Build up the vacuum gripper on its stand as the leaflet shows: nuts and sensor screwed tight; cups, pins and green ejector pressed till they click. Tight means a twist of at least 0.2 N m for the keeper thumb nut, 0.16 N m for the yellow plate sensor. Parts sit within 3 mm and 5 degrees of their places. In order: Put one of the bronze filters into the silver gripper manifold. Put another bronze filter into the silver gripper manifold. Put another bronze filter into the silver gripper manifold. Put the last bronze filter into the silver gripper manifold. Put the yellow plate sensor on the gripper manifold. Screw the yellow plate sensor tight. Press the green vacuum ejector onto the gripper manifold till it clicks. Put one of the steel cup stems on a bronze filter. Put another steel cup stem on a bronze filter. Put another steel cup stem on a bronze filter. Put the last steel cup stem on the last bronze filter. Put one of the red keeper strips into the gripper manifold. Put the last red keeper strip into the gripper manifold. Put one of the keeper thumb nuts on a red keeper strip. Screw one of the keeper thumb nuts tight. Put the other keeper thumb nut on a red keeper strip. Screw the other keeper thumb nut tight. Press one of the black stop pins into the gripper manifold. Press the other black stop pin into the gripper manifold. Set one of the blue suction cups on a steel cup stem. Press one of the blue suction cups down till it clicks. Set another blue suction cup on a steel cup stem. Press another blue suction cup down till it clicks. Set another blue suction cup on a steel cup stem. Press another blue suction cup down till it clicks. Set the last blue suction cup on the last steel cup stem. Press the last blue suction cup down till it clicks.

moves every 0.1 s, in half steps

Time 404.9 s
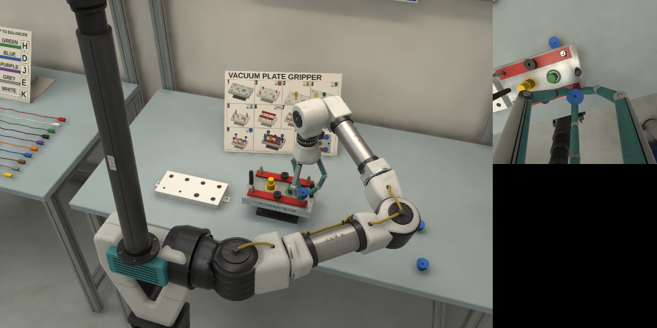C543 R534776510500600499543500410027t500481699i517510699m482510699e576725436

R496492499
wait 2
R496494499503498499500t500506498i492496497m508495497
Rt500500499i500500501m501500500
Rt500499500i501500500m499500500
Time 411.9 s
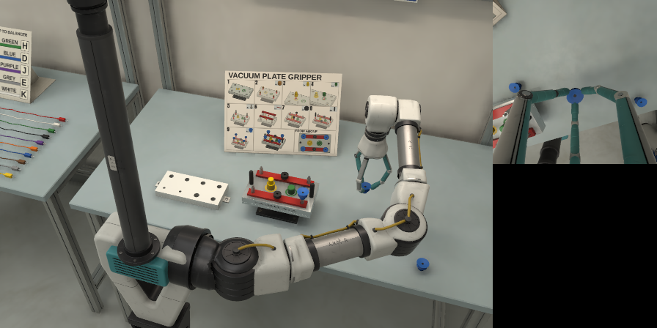C543 R581777518500600500538500408025t500481698i518510698m484509698e578724430

R365450543t500508498i488493496m511493496
R363452543
R362456545m512493496
R362460545e473478565
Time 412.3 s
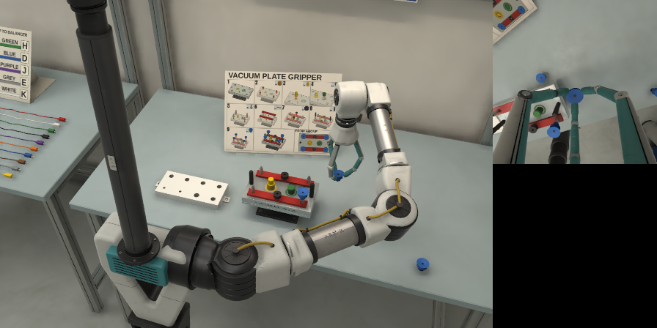C543 R560770525500600500538500408026t500481698i518510698m483509698e575723439

R365468543e473472561
R389486534e477478547
R417504524
R452512514
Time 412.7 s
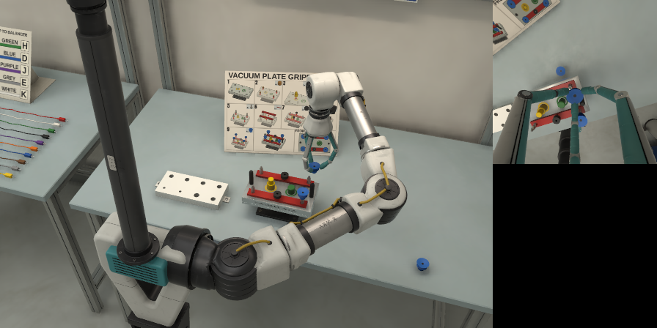C543 R544768530500600500539500408026t500481698i518510698m483509698e571719449

hold
R487504500
R494500500502500501500
R494498498
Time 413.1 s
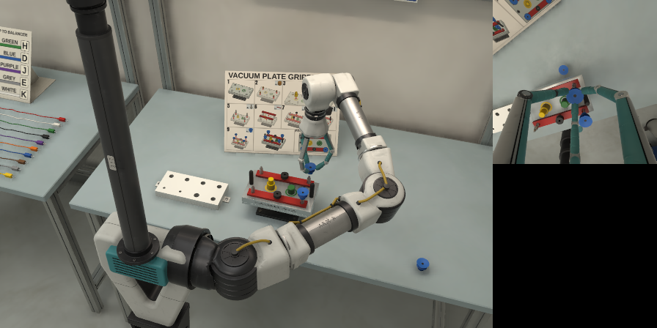C543 R541770531500600500538500408027t500480698i518510698m483510699e570719450

hold
hold
Ri487493496m513491495
hold
Rt500510497i486493495m514490494
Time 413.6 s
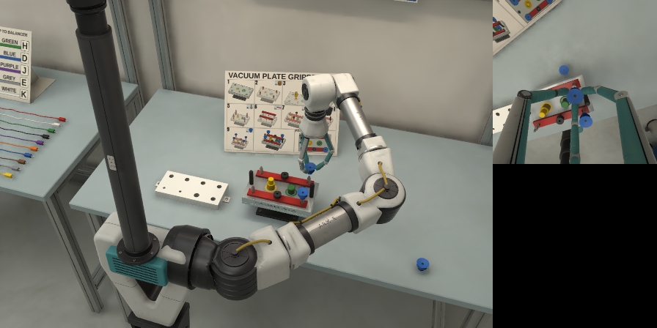C543 R541770531500600500538500408028t500480698i518510698m483510699e570719450

Rt500511497m515490494
Ri485492495m516490494
R498498499t500513496i483491494m518489493
R497504501i483490494
R497510503t500514496m519488493
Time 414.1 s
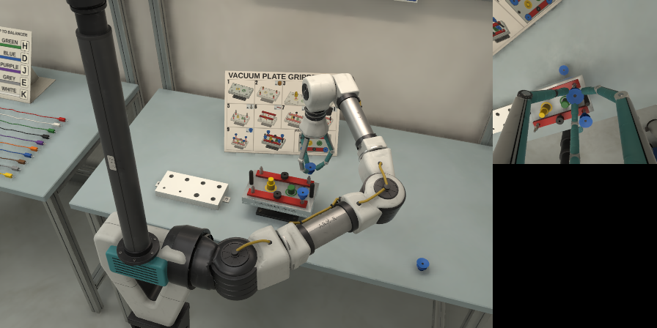C543 R541770531500600500538500408027t500480698i518511698m482510699e570719450

R495514503
R496516501i482490494m519488492
R496516499
R498516499
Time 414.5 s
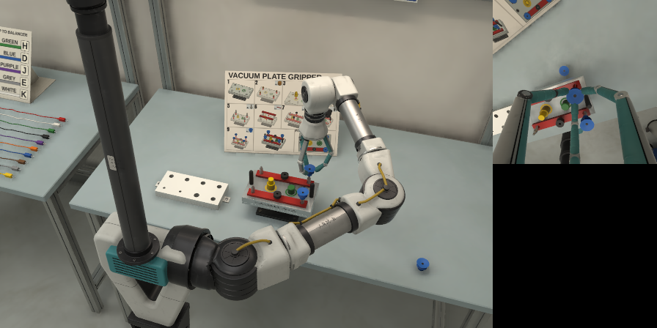C543 R541772532500600500538500408027t500480698i518510698m483510699e570721450

R498518499
R498516499t500515496i481489493m520487492
R496512499
Rt500515495m521487491
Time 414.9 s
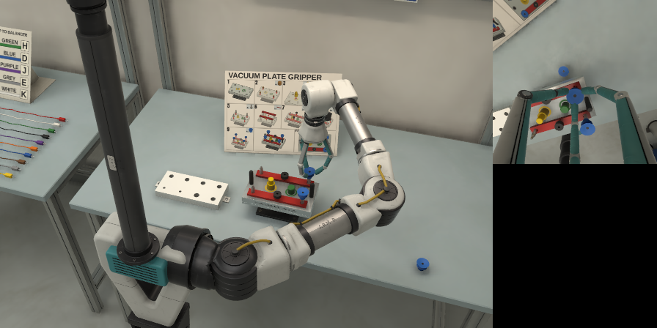C543 R541776532500600500538500408027t500480698i518510698m483510699e570722450

hold
Ri482489493m520487492
Ri481489493
Rt500516495i480488492m521486491
Rt500512497i485491495m516489494
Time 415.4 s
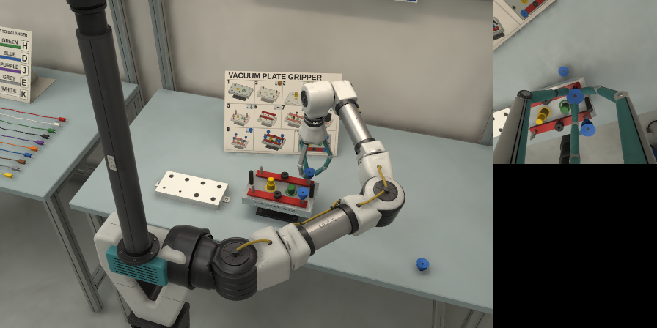C543 R541776532500600500538500408027t500480698i518510698m483510698e571722450

Rt500504499i495497498m506496498
R498496499500498500500t500499500i501500500m499500500
Rt500499500i501501500m499501500
R498494499500500500500t500499500i501501500m499501500
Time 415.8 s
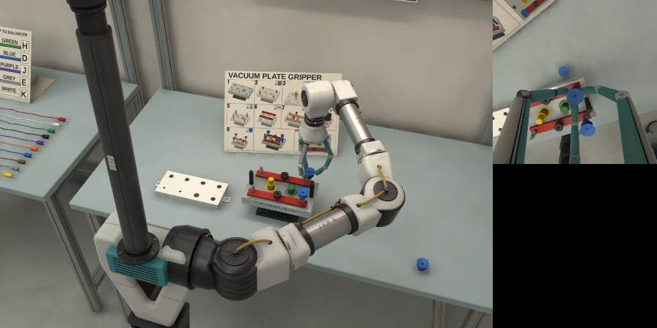C543 R541776532500600500539500408031t500478698i519512699m481511699e570722450

R497488497t500498500i502501500m499501500
R497480497t500497500i503501500m498501500
R497474497i502501500
R498472499t500501501i499499501m501499501
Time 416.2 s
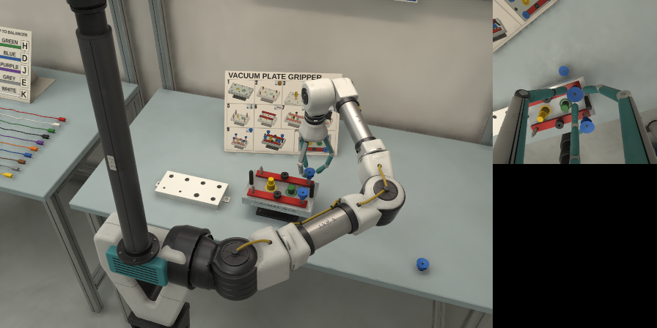C543 R541774532500600500539500408037t500475699i522513699m479512699e570721450

R498478499499500497500t500503501i497498501m503498501
R496486499499498497500t500503501
Rt500505500i496498500m505497500
R496496499500500500500t500505500i495497500m505497500
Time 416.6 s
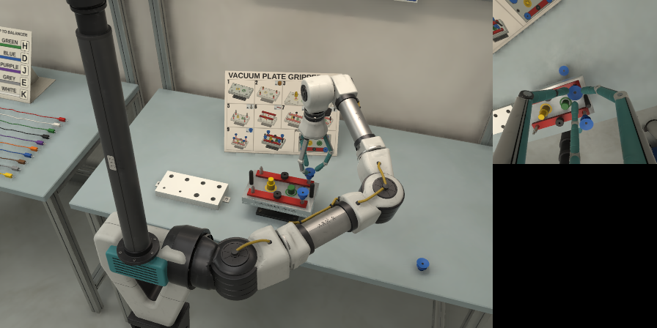C543 R541772532500600500539500408026t500481700i518510700m484509700e570720450

Rt500505500m505497500
R498498499500500500500t500505500i496497500m505497500
R498498499500500500500t500505500i495497500m505497500
R499498497500502500500t500505500m505497500
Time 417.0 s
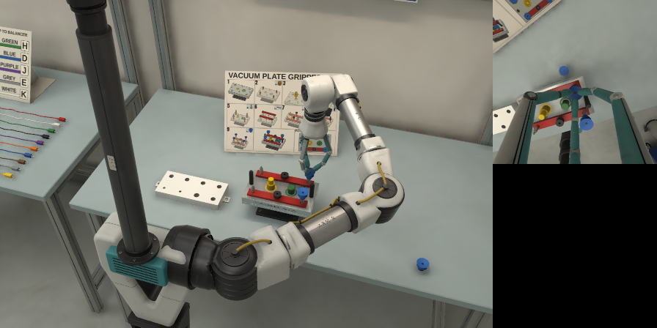C543 R541772532500600500539500408012t500487700i512506700m490506700e570720451

Rt500505500i495498500m505497500
Rt500505500i495498500m505497500
R496496499t500505500i495497500m505497500
Rt500505500i496497500
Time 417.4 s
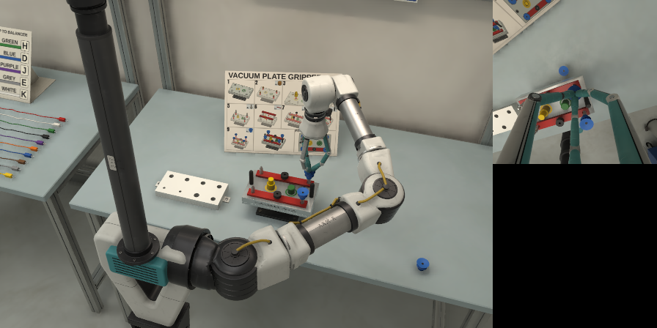C543 R541772532500600500538500408000t500493700i507504700m495503700e570720450

Rt500505500i495497500
Rt500506498i493496497m508495497
Rt500506498i493496497
R496502499i493496497
R496506499t500506498
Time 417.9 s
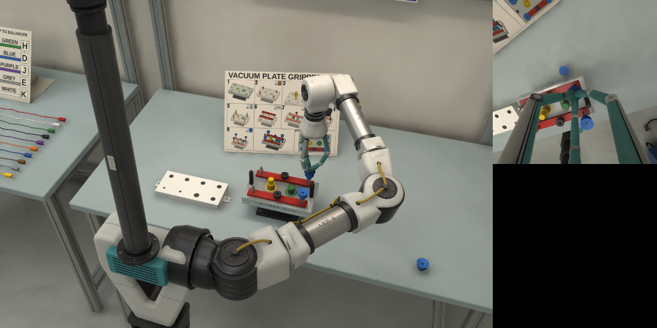C543 R541772532500600500538500408000t500495700i505503700m496503701e570720450

R497508497
R499510497
R499510497
R498512499i493496497
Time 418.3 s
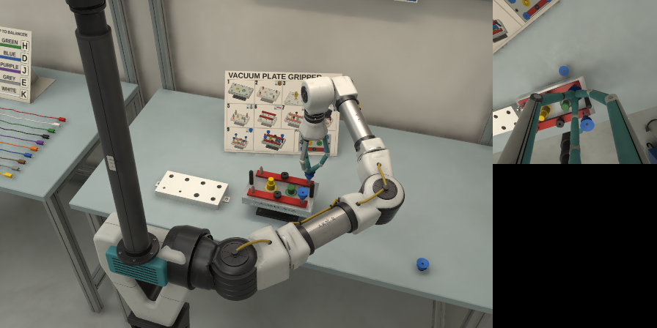C543 R541773532500600500538500408000t500495700i505503700m496503700e570721450

R498516499
R498520499t500515494i482489491m519489491
Rt500524488i470483483m531482483
Rt500528486i465480480m535479479
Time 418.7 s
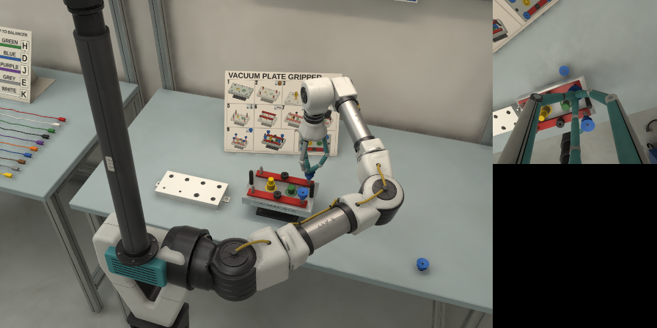C543 R541773531500600500538500408000t500496699i504503699m497503699e570721450

hold
hold
R502510501
R502504501
R502498501
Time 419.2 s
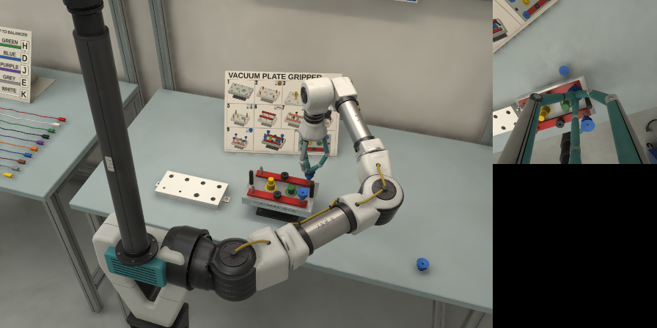C543 R541773532500600500538500408000t500497699i504503699m497503699e570721450

R500492500t500526488i467481481m534479480
R501490498t500515493i478487488m522486488
R499488497t500492498i502501497m497500497
R497490497501498498500t500477500i518511500m480511500
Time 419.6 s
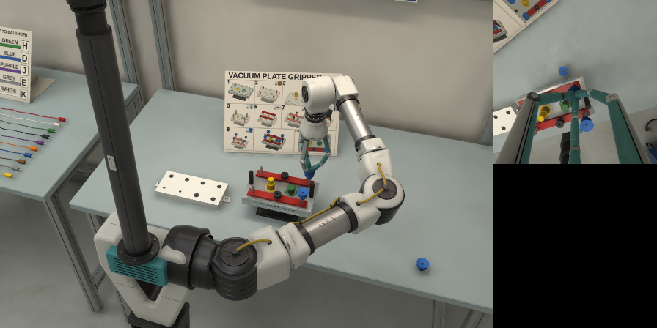C543 R542772532500600500538500408001t500492697i506502697m495503697e570721450

Rt500477501i520512501m479513501
Rt500485502m484510502
R496496499500500500500
hold
Ri500500501m500499500
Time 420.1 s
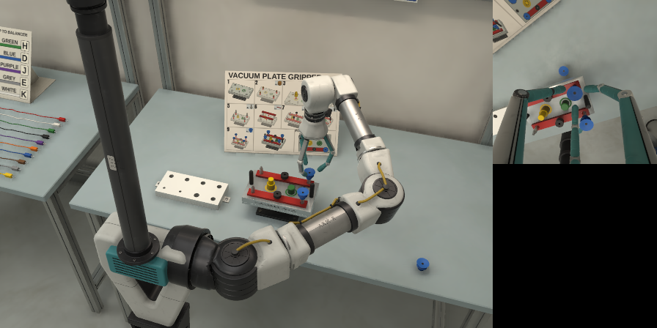C543 R541772532500600500539500408044t500471699i525514699m476514699e570720450

R496500499t500501500
R496502499i499500500
R496512499
R497520497
R497522497
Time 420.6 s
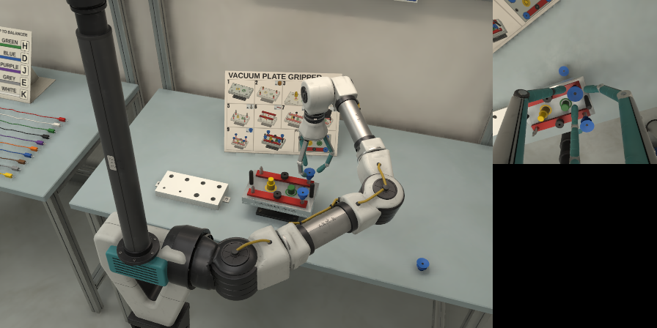C543 R541774532500600500539500408042t500472699i524514699m476514699e570721450

R497518497t500502500i498498500m502499500
R498510499t500505500i496497500m504498500
R498504499500498500500m504498500
R498500499500500500500t500505500i496498500m504498500
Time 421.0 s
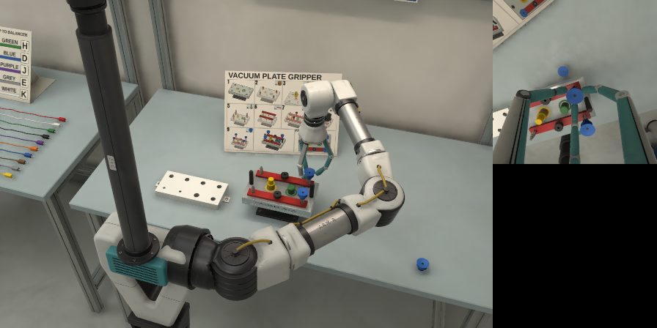C543 R541776532500600500539500408034t500477699i520511699m479512699e570722450

Rt500503499i495498499m505497499
R496498499t500512496i485492495m515491495
Rt500520493i476486490m524486490
Rt500521493i474485489m526485489
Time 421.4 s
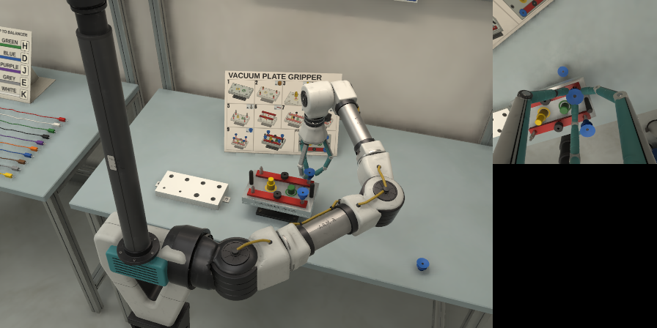C543 R541777532500600499539499408027t500480698i517510699m483510699e570722450

hold
Rt500519494
R496494499i476485490
R496492499m524485490
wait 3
Rt500518494i477486490
hold
hold
Rt500509498i488493496m512492496
Rt500501500i500500501m500500501
Rt500499500i501500500m499500500
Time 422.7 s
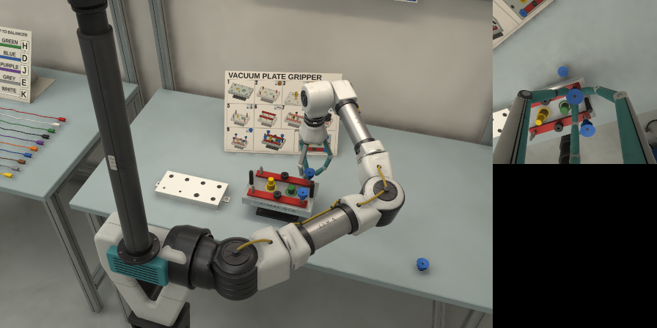C543 R541776532500600500539500408029t500480699i517510699m482511699e570722450

R497490497t500499499i501500499m499501499
R499472496t500498499i501500499m499500499
R507450490t500501500i499499500m501499500
R533440468t500495500i504503500m496502500
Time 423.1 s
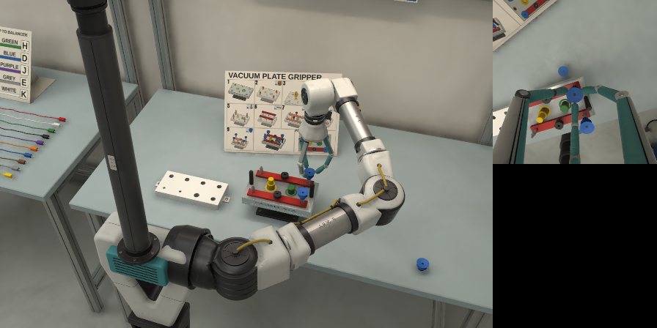C543 R542773532500600500539500408032t500478698i519511699m480512699e570721450

R562446444t500493501i507504500m494504500
R588468421t500493501
R602488408m497502500
R608506404
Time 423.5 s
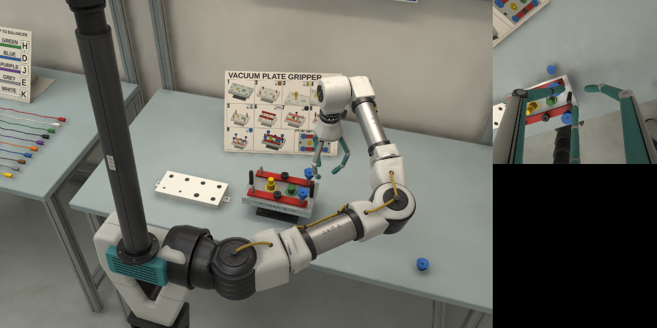C543 R553767522500600500538500408047t500470699i526515699m474515699e575719439

R608516404t500499500
R608522404e528508383
R608528404
R608532404
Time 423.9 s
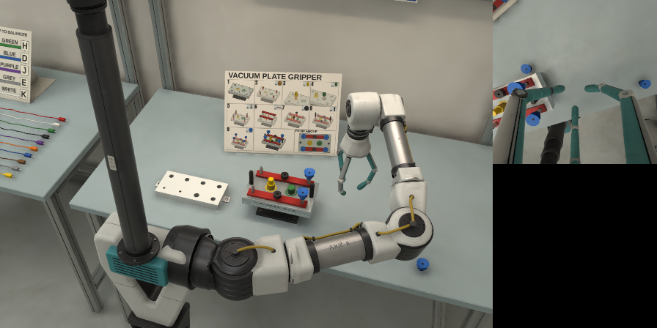C543 R568770509500600500539500408048t500469699i526515699m474516699e580721422

R606538403
R605540405
R605542407
R605544407
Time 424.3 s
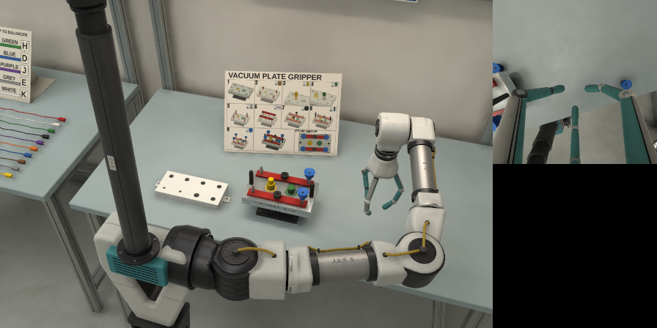C543 R587777493500600500539500408048t500469699i526515699m474516699e582723406

R604546409
R602550408
R602552410
R599558412
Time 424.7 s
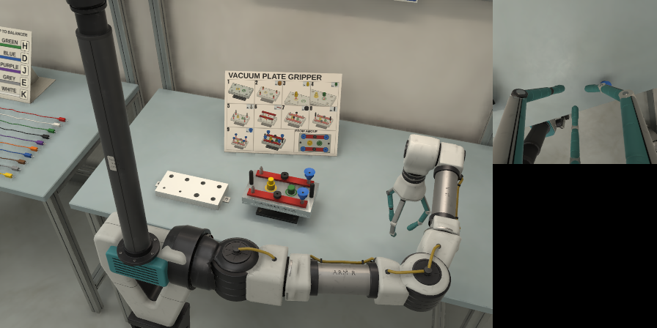C543 R604785479500600500539500408048t500469699i526515699m474516699e581724394

R593562416
R572566432
R549562452
R525544474
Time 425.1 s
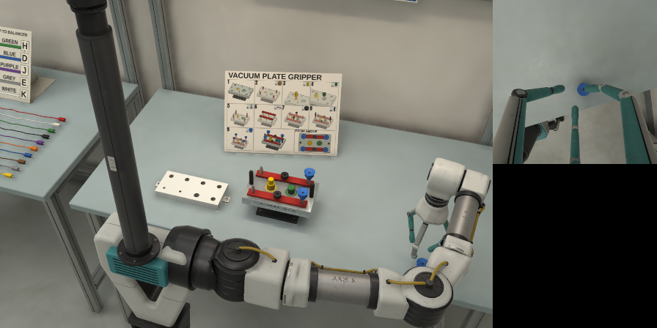C543 R617795468500600500539500408048t500469699i526515699m474516699e580725387

R511526487
hold
hold
hold
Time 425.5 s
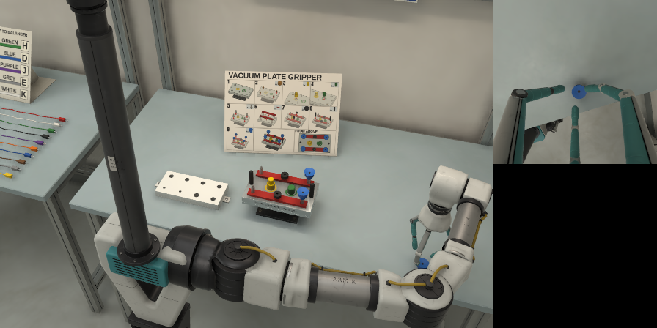C543 R618799467500600500539500408048t500469699i526515699m474516699e580725386

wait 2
R505500491
R511506487502502501500
R511518485
R506526489
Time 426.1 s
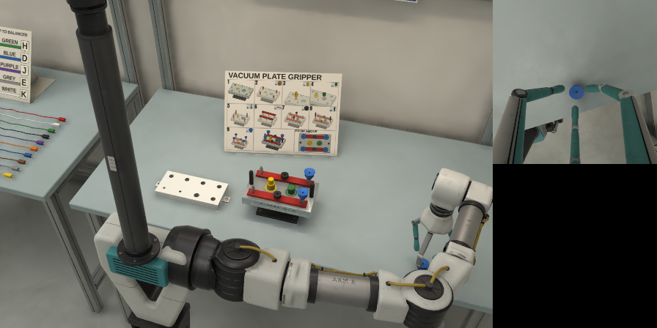C543 R620800465500600500538500407048t500469699i526515699m474516699e580725385

R499534496
R498534499t500502500i498499500m501499500
R496526499500498500500t500508500i497498500m506496500
Rt500505500i497498500m508495500
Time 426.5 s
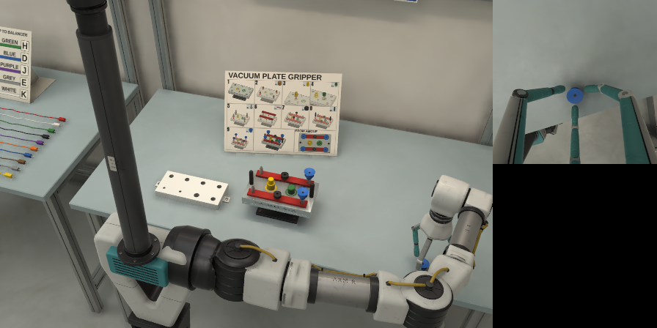C543 R620805465500600500538500407043t500473699i524514699m476514699e580726385

Rt500504500i497498500m503498500
Rt500503500i497498500m503498500
Ri497498500
Ri497498500
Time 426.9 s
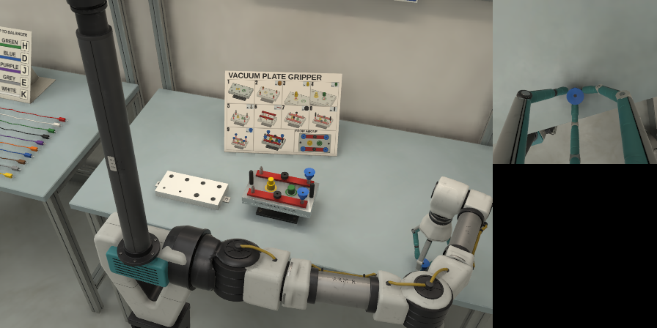C543 R620806465500600500539500408032t500478699i521512699m481511699e580726385

Rt500507499i491495498m509495498
Rt500515495i482490493m519489493
Rt500516494i480489492m521488492
Rt500512496i485491495m515491494
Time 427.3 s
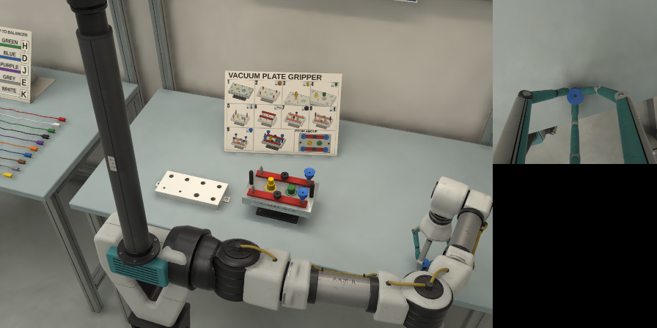C543 R620806465500600500539500408026t500481698i518511698m483510699e580726385

R496492499t500508498i489493497m512493496
R491472501t500507499
R481448507t500506499
R454426519i490495497m510494496
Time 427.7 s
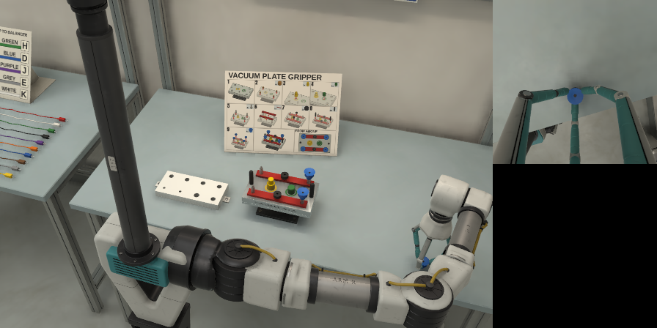C543 R620805465500600500539500408026t500481699i518510698m483510699e580725384

R425414533t500505498i492496497m509495497
R400412546500498500500t500504499i494497498m507496498
R385418552498496499500m506497498
R378424556t500505499i493497498m508496498
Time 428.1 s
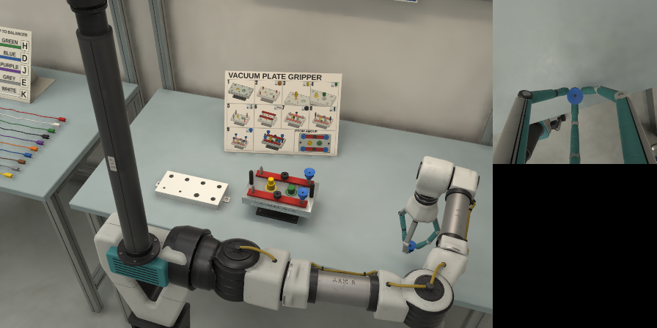C543 R607791471500600501539500408027t500480699i518510698m483510699e580724386

R373430557500496500500t500506498i492496498m509495497
R371436558500496500500
R368438559
R368444559499496502500e509490564
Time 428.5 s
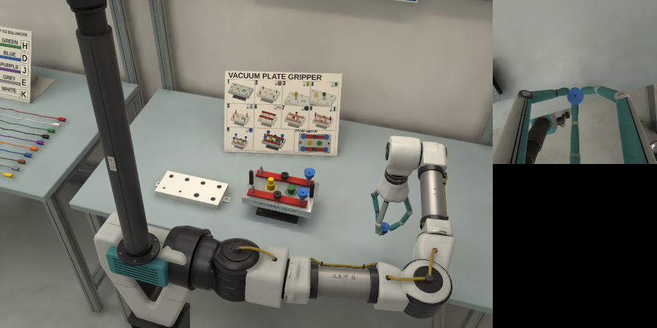C543 R587781480501600501541500409027t500481698i518510699m483510699e581724393

R366446559499496502500i491495498
R366448559499494502500i491495497m510494497
R364450558
R364452560500496500500m510495497
